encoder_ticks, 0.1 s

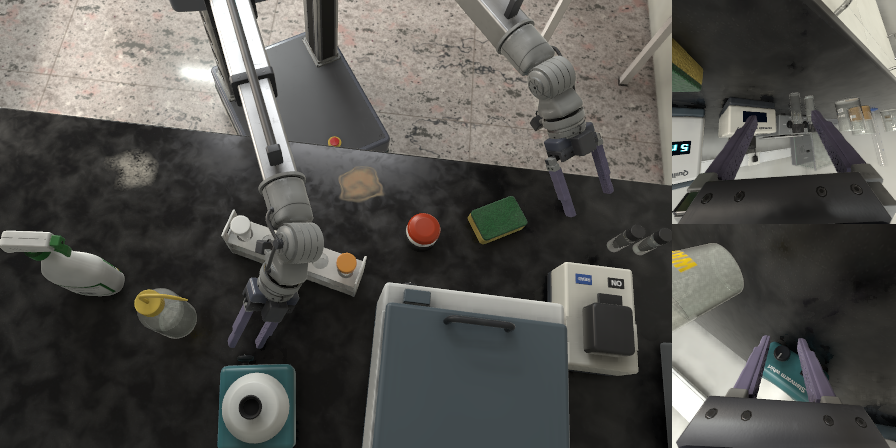R joints 9 163 163 -37 -67 14, 838 -425 37, 30 -60 -74, 34 79 -51, 40. L joints 6 101 134 0 -35 0, 876 252 78, 82 8 -57, -10 99 0, 80. Torso joints 655. Camera 1007 -338 980, -30 15 -94, 43 90 1
2149,163,163,1632,1282,2202,40,2113,101,134,2047,1651,2049,80,655

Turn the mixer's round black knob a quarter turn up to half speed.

2150,164,164,1633,1282,2201,40,2113,101,133,2047,1651,2049,80,655
